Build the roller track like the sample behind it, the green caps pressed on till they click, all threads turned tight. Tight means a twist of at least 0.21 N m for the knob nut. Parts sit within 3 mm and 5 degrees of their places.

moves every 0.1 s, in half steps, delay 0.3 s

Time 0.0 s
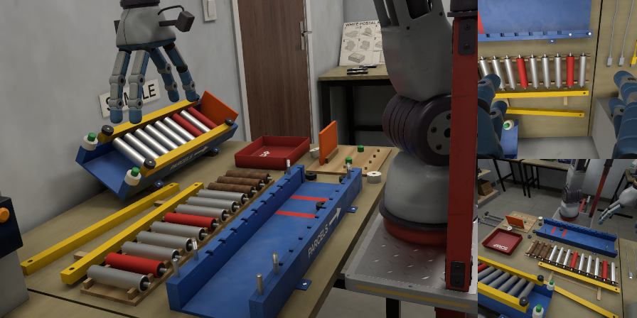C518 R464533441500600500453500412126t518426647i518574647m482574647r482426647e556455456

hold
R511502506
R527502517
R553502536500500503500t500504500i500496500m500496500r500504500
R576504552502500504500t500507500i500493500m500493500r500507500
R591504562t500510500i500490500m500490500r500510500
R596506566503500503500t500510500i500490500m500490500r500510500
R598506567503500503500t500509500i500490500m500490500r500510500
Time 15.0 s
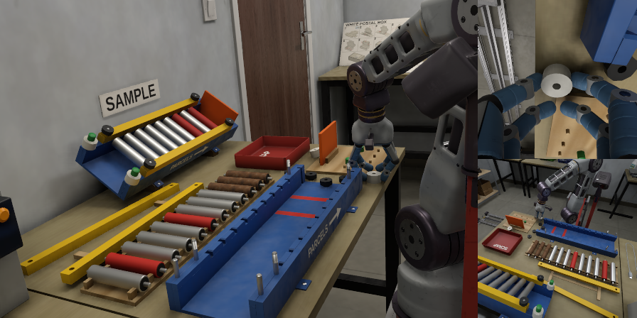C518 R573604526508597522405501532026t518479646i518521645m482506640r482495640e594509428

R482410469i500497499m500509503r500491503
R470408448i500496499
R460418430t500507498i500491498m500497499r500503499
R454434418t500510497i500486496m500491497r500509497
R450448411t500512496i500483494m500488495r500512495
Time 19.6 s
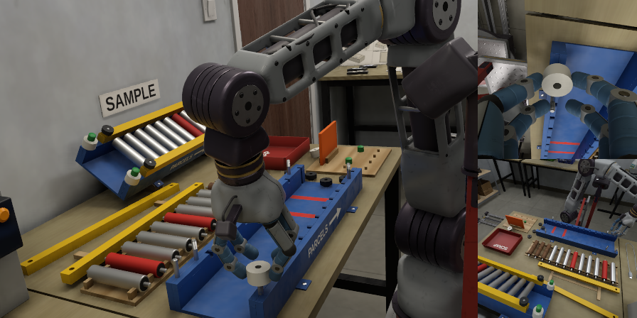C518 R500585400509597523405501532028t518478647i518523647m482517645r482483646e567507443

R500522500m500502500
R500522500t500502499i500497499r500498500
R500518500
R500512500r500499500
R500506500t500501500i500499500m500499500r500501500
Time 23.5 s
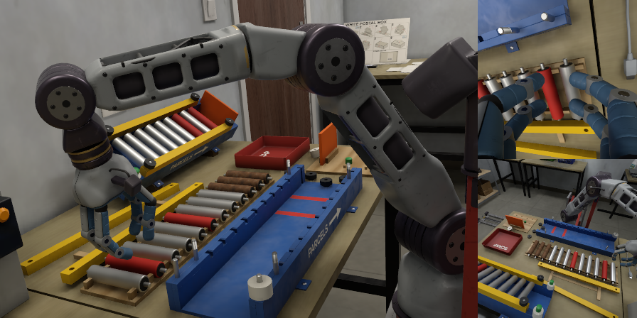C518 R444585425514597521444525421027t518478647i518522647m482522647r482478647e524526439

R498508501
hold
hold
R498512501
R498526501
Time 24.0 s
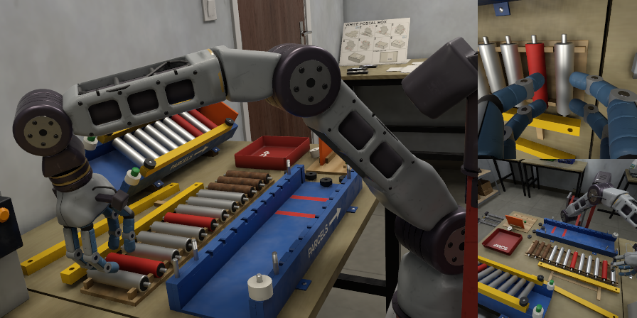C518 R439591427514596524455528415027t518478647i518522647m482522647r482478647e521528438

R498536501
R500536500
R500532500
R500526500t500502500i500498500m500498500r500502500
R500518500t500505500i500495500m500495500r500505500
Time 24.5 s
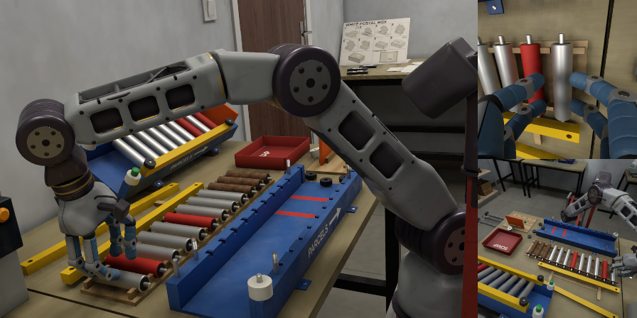C518 R438596427514596524455528415027t518478647i518522647m482522647r482478647e520529438

R500510500t500505500r500505500
Rt500507497i500490496m500489496r500510496
Rt500517492i500476489m500475489r500524489
R500504500t500523489i500468483m500467483r500532483
Ri500469485r500531484
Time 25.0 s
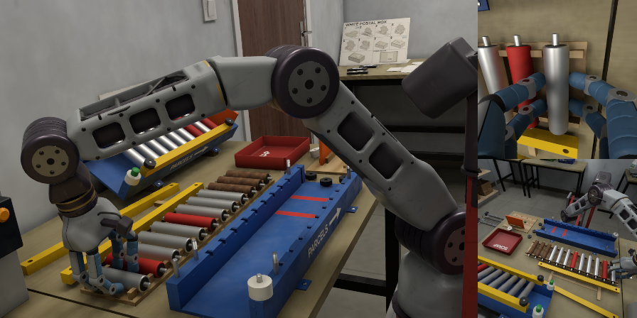C518 R438601427514596524455528415024t518480647i518520647m482520647r482480647e520529438

R500498500t500524489i500467483m500466482r500533483
R503484501t500524488i500467482r500534482
R507464503
R527440515
R551428529
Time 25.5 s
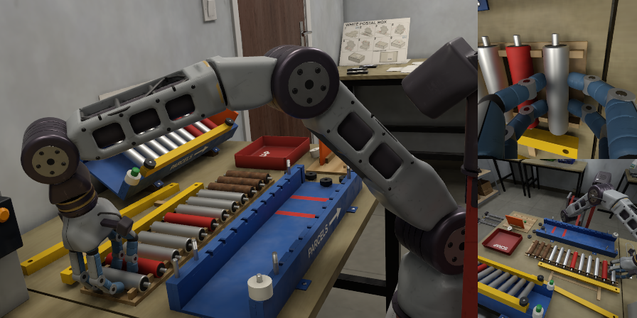C518 R438601427514596524455528415020t518482646i518518646m482519646r482482646e520529438

R574434542i500466482m500465481
R586452548
R593468553
R596478553
R597488555
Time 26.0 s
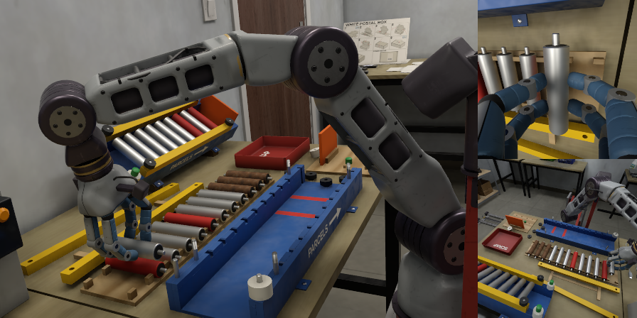C518 R450587434514596524455528415020t518482646i518518646m482519646r482482646e535518444

R598492557
R600496556
R599500554
R599504554
R597506555
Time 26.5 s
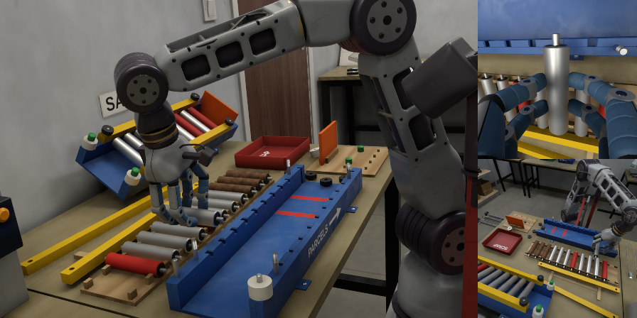C518 R475583448514596524455527415020t518482646i518518646m482519646r482482646e561507452

R597508555
R596514553
R593516553
R586520548
R566520537
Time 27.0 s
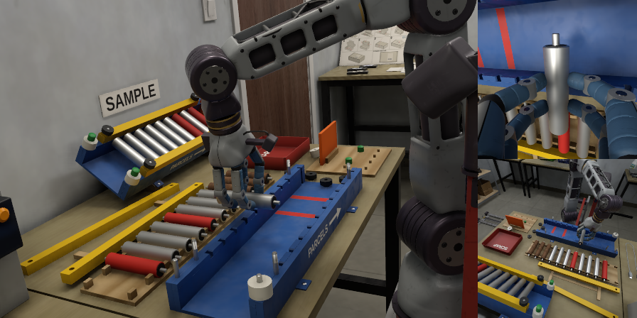C518 R500585462514596524455527415020t518482646i518518646m482519646r482482646e586505457

R543518524
R519510511
hold
hold
hold
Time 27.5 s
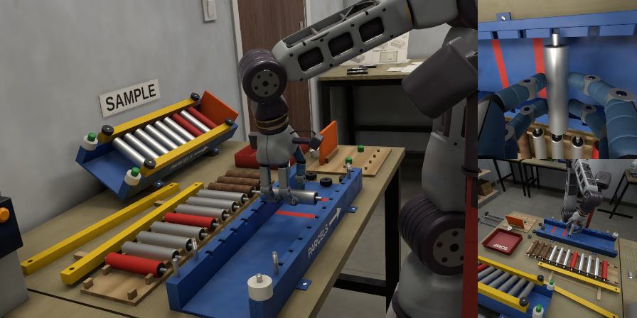C518 R517590471514596524455527415020t518482646i518518646m482519646r482482646e600506457

R500510500
R500520500501498502500
R501524502
R502520499
R500516500
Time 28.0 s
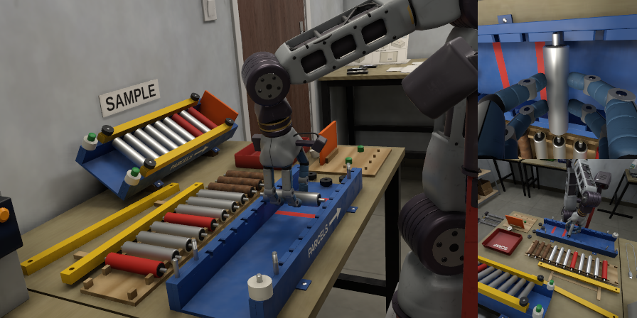C518 R517592471514596524455528415020t518482646i518518646m482519646r482482646e600506457

R500512500t500518492i500473488m500472487r500527488
R500506500t500506498i500490497m500490497r500510497
R500502500t500499500i500500501m500500501r500500501
Ri500501500m500501500r500499500
R500502500
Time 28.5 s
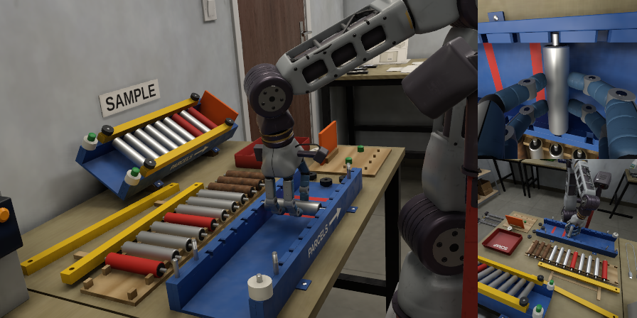C518 R518596471513596524456528415021t518481646i518519646m482519646r482481646e599505457

Rt500500499i500500499m500500499r500500499
Rt500498499i500502499m500502499r500498499
Rt500498500
Rt500498500i500503500m500502500
Rm500502500r500499500
Rt500499501m500502501r500498501
Rt500499501i500501501
Rt500499501i500501501
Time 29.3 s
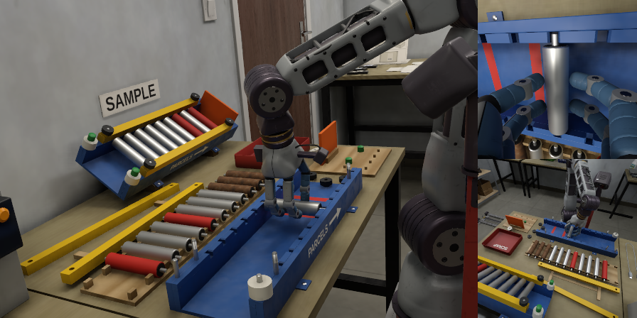C518 R518596471513596524455528415030t518477646i518523646m482523646r482477646e599505457

R500496500
R500482500
R500466500
R495454496
R486454493
R458466480
R430480468t500502500i500498500m500498500r500502500
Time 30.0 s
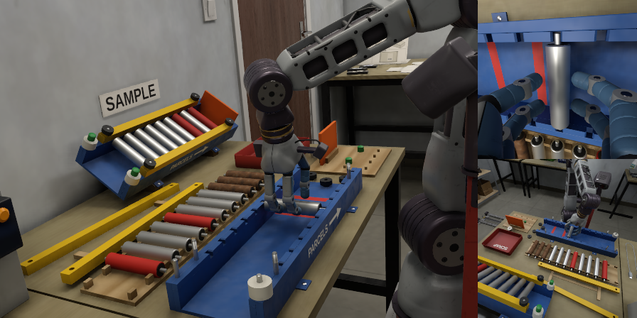C518 R518591471513596524455528415032t518476647i518524647m482525647r482476647e601506457

R409492458501500497500t500503499i500496499m500496499r500504499
R403498457t500508498i500488497m500488497r500512497
R399504454t500501500i500499500m500498500r500501500
R401506453m500502501
R401510453
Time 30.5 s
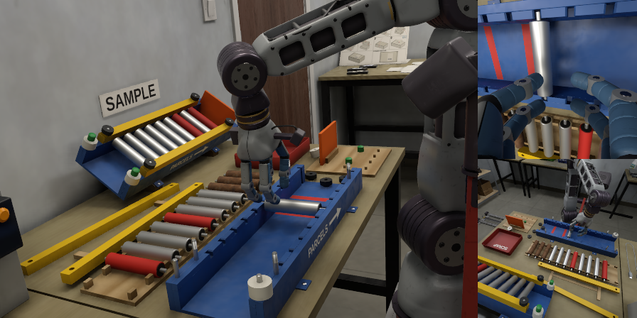C518 R502585464514596525456528415028t518478646i518522646m482522646r482479646e583505457

R401510453r500497501
R401512453
R401512453
R402514455
R402514455
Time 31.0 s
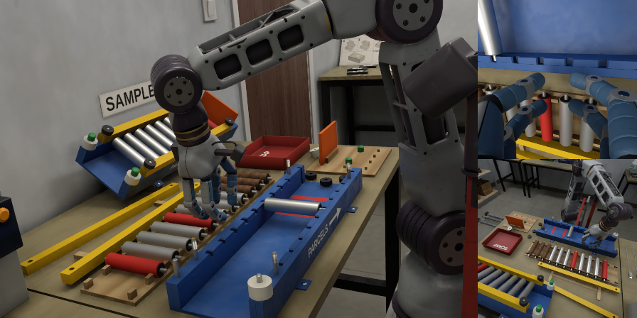C518 R477586452515596525456529415027t518479646i518521646m482522647r482479646e557508452

R405514456
R413512460
R434510470
R455508480
R478504488
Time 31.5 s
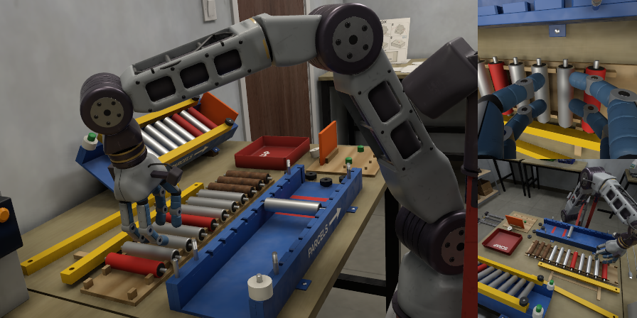C518 R452590441515596525456529415027t518479646i518522646m482522647r482478647e533519445

hold
R500498500
hold
hold
hold
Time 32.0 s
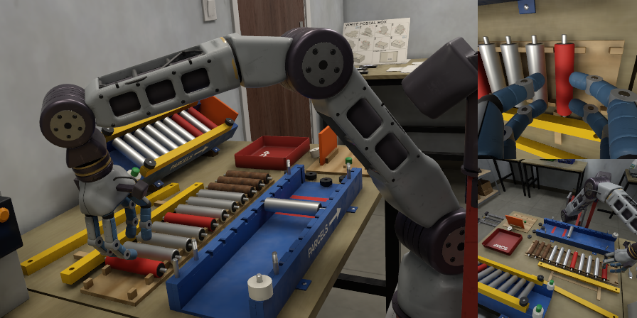C518 R444591437514596525456528415027t518479646i518522646m482522647r482478647e527523443

R498514501
R498528501500502500500
R498538501
R500536500
R499532498
R500526500t500501500i500499500m500498500r500502500
R500518500t500504500i500496500m500495500r500505500
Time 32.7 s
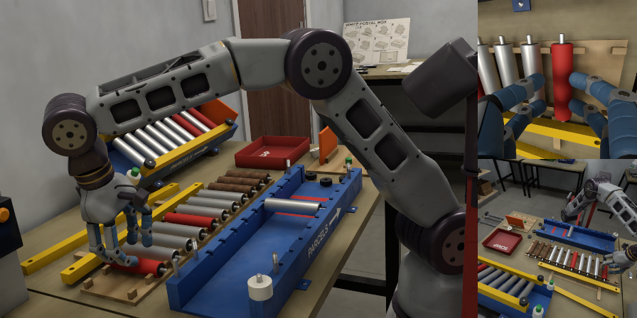C518 R443596437514596525455528415027t518479646i518522646m482522647r482478647e526524443

R500510500r500505500
Rt501500500i500499500m500499500r500501500
Rt500510496i500486495m500484494r500516494
Rt500520491i500473487m500471486r500530486
Rt500525488i500467482m500465481r500536480
